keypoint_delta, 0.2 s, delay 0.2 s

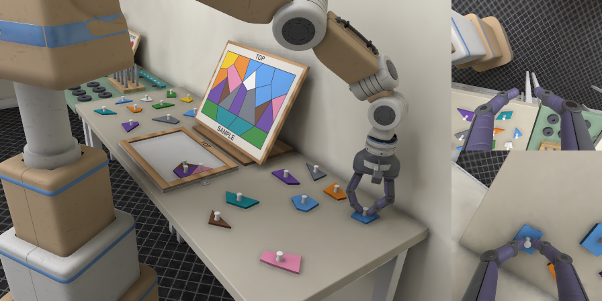R 326 505 720, 0 100 0, -93 0 37, 6, tips 0 -11 146, 0 12 147. L -648 356 1247, 0 100 0, -74 0 67, 25, tips 0 21 146, 0 -21 146. Base. Camera 528, 1 45 89, 100 -2 0

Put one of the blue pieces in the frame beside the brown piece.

R500479502494499501505499497t500503499i500495498 L500500500i500500500 B500500500
